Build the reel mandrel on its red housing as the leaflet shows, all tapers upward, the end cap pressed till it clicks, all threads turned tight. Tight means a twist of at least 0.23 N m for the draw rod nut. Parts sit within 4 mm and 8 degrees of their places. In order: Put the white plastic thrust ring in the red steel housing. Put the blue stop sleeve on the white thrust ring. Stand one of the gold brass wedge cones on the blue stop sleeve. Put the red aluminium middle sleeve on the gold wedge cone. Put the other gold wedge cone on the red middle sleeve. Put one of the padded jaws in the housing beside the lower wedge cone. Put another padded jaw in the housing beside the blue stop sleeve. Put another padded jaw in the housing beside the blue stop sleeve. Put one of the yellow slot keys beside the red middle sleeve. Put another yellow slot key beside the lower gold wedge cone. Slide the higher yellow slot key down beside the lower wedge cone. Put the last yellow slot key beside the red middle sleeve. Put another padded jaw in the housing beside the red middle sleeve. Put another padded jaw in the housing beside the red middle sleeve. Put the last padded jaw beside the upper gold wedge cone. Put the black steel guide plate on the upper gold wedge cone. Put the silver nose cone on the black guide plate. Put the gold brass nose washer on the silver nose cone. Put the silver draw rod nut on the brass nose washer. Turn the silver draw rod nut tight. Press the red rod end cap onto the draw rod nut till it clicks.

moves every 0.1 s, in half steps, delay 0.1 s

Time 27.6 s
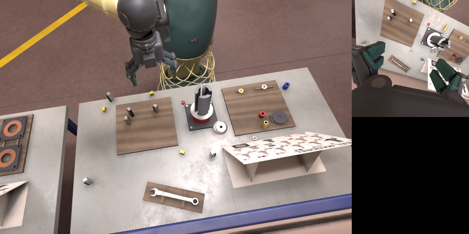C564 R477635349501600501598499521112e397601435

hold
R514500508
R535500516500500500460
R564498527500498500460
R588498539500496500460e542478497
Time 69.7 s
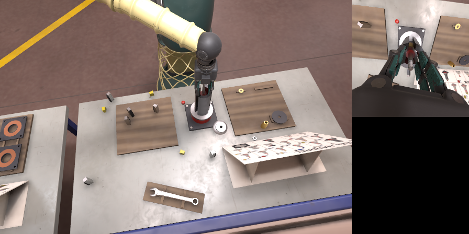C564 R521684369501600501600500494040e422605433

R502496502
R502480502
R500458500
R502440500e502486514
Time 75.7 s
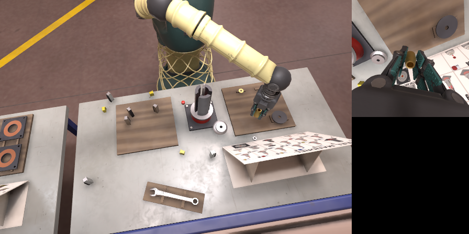C564 R579710354500600499584499445024e483621420

R422424520e426446527
R422424520e428450529
R424424519e428456529
R424424517e428458531
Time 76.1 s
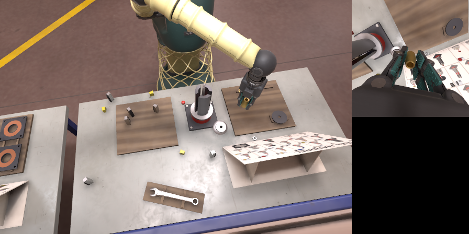C564 R562694359500600499584499446024e466609426

R422426520e429462535
R422424520e429464537
R422426520e431468536
R422432520e431472534
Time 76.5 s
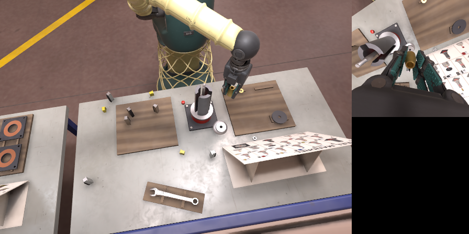C564 R546678363501600499584499446024e450600434

R420442520e431476534
R422464520e432484530
R430486516
R451502511
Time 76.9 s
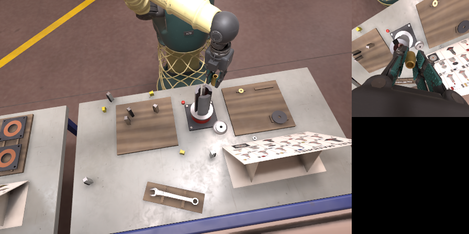C564 R528666368501600499584499446024e434594441

R473510507
R489508504
hold
hold
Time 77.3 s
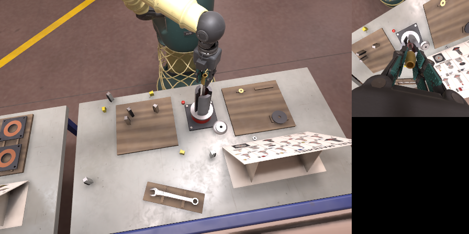C564 R521667370500600500584500446024e428594444

hold
R502506500
R502514500
R500518500
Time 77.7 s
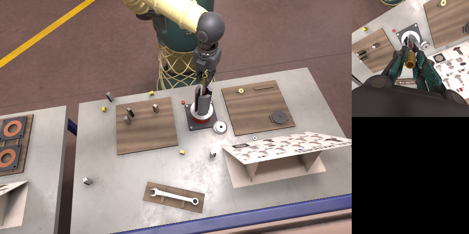C564 R521668370500600500584500446024e428594444

R500518500
R500522500e496510489
R502526500502500500500
R500530500
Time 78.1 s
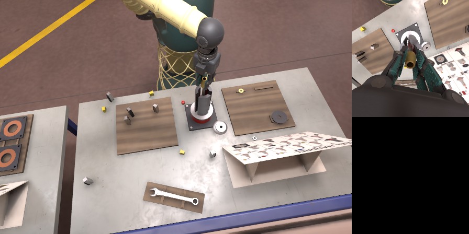C564 R521673369500600500584500445024e428595442

R500532502
R500530502
R500530502
R500528500
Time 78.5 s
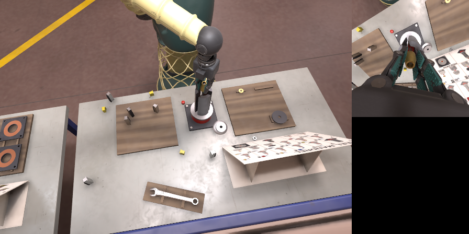C564 R521680369500600501584500445024e428597440

R500522500e496508490
R500512502
hold
hold
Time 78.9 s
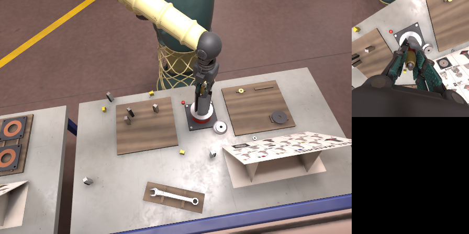C564 R521684369500600501584500445024e427598439

hold
R500500500500500500516
hold
hold
hold
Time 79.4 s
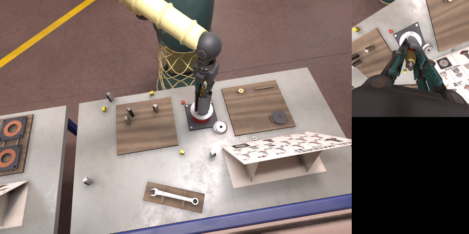C564 R521684369500600501584500445036e427598439

R500488502
R500466502
R500446500
R498432498e497490515
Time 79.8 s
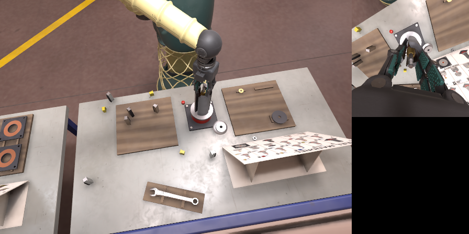C564 R521681369500600501584500445040e427597440

R486438492500500500503
R468460479
R443486463500502500500
R420506451500504500500e454520492
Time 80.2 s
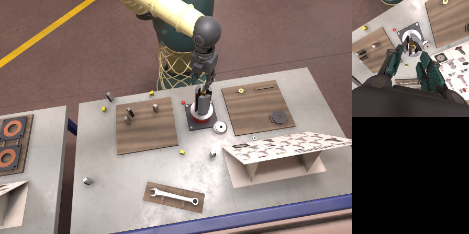C564 R517669367501600501584500445043e425595443

R405520442500506500500e445528485
R398530437500508500500e447530485
R398534437500510502500e451530486
R398536437500510502500e455530488
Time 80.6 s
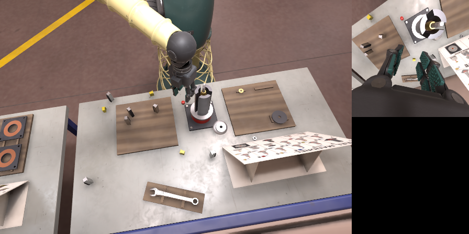C564 R498673355501600501581500442043e414601440

R398536437498510500500e457530487
R398536437498512500500e459532487
R398534437498512502500e465532486
R398534437498512502500e469534483
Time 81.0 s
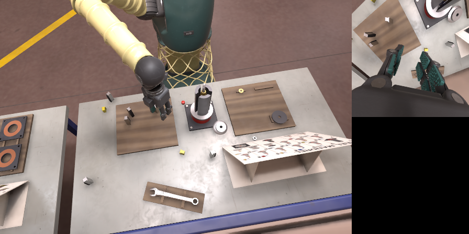C564 R475681341501600501576500435043e404608437

R397536435498512502500e471536483
R398536437498512500500e474536480
R398536437500512500500e478538477
R398534437498512502500e481540475
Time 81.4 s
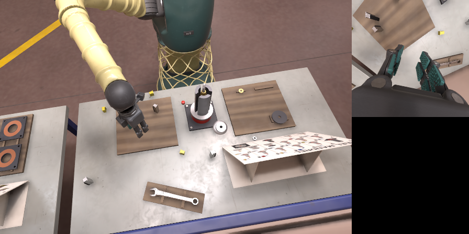C564 R452689327501600501570500429043e397616433

R400534436498512502500e485542474
R400534436498512502500e491544471
R400536436498512502500e494548468
R397536435498512500500
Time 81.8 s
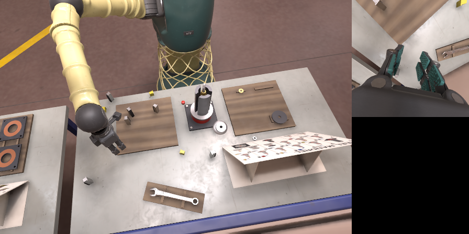C564 R429696313501600501563500423043e394626427

R397536435498512500500
R401534436498510502500
R404534438498508502500e516572453
R408534439498506502500
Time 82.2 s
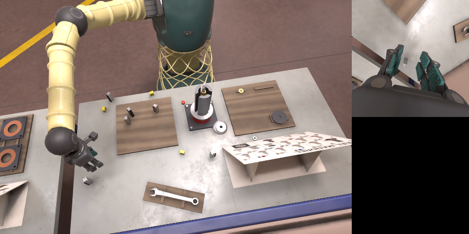C564 R405705299501600501556500417043e395638418

R420542449498506502500
R445554463
R470554477
R488544490
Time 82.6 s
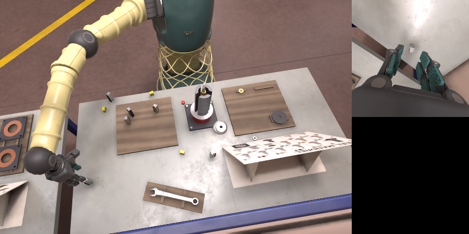C564 R388715288501600501553501415043e401656407

R500528498
R502510500
hold
hold
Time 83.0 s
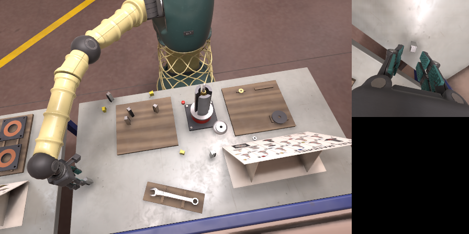C564 R385722287500600500553500415043e401660406

hold
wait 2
R505496503
hold
hold
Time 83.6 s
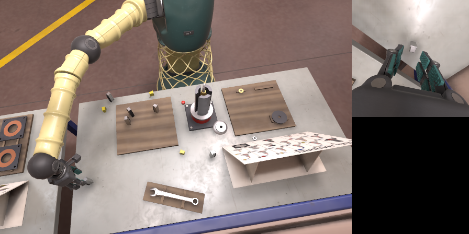C564 R386722287500600500553500415043e401660406

hold
hold
R497510496500498500500
R494522491
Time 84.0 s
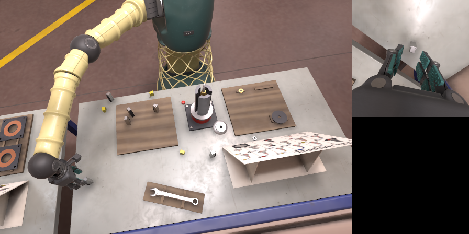C564 R386722287500600500553500415043e401659406

R497528492500498500500
R499528496500498500500
R500524500
R502520502
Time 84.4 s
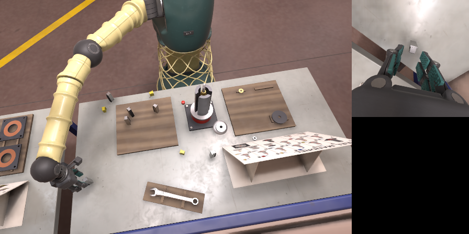C564 R385728285500600500554500416043e402664404

R502512502
hold
hold
R500498502500500500466
hold
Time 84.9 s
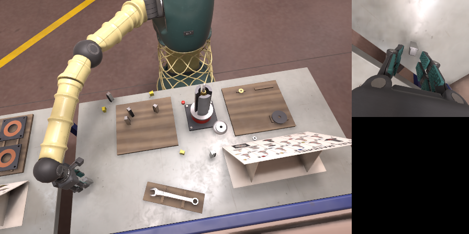C564 R385730286500600500554500416043e401665404

hold
R502498500
hold
hold
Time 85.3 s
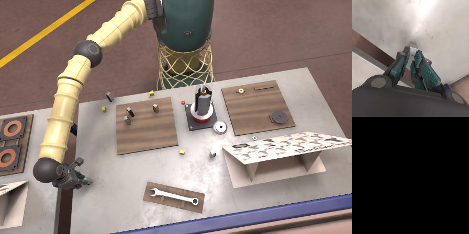C564 R385730286500600500554500416014e401665404

R500498502498500500494
hold
hold
hold
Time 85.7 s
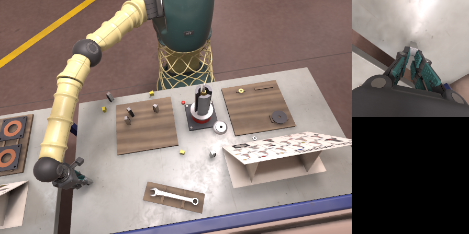C564 R385730286500600500554500416014e401664405

hold
hold
R504476501
R509452505
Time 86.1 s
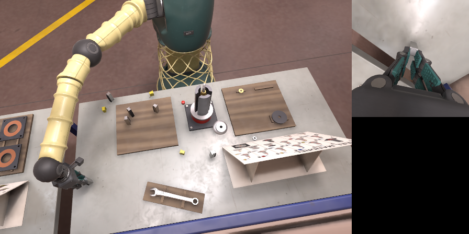C564 R385730286500600500554500416014e401664405

R527432518e489454518
R550424532e479432530
R573430546e475414543
R593442557502498500500e476416549
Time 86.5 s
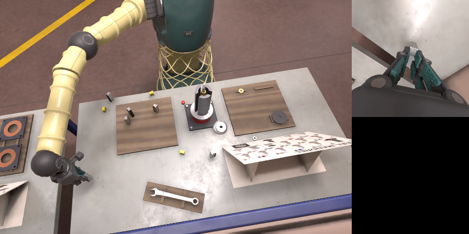C564 R391718289500600499554500416014e398654409

R602450563
R605452565502498498500
R605450565
R605450565502498498500e502442536
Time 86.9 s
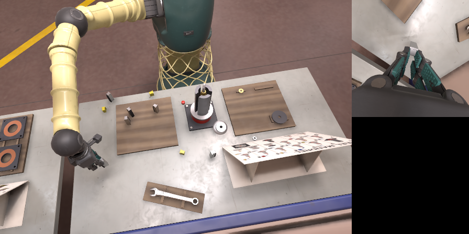C564 R412707302499600499556500417014e394635420

R604452563502496498500e506448533
R604452563e513450530
R604450563e519450527
R607450565502498500500e523454526
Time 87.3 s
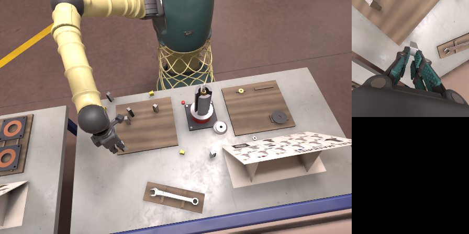C564 R435696316500600499557500418014e396623429

R607450565502496500500e526454524
R604452563e530456523
R604452561502498498500e534458520
R606452563502498498500e536460522
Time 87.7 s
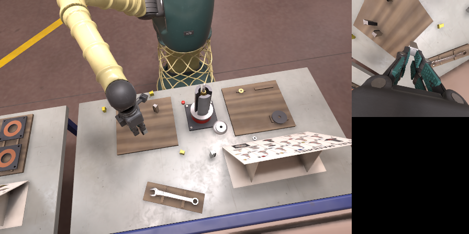C564 R457686330499600500559500419014e401612435

R606452563502498498500e540462519
R607452565502498498500e544462519
R606452563502498500500e546462520
R604454563502498500500e548466518
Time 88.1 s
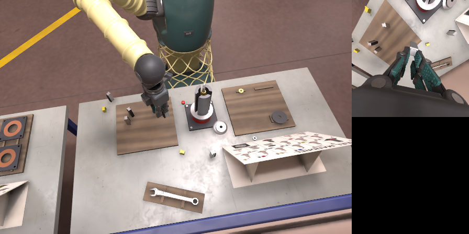C564 R480676344500600500560500420014e410603440

R602458559502498498500e550470518
R595468556e547474516
R582482549e543480511
R566496539e533486504
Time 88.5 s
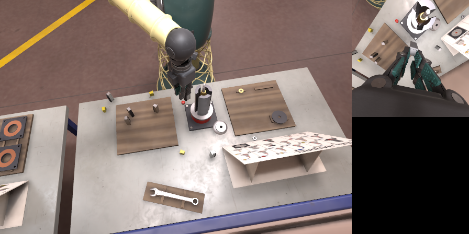C564 R502667357500600501561500421014e421596444

R541514523e520494499
R520524511e509500494
R509516503500498500500e501504494
R502504502e500502498
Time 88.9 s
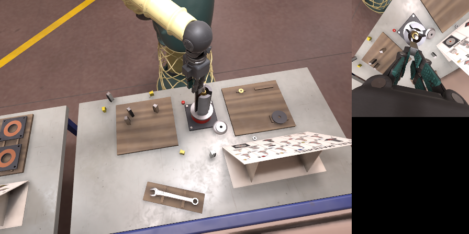C564 R512669363500600501561500421014e426594444

hold
hold
hold
hold
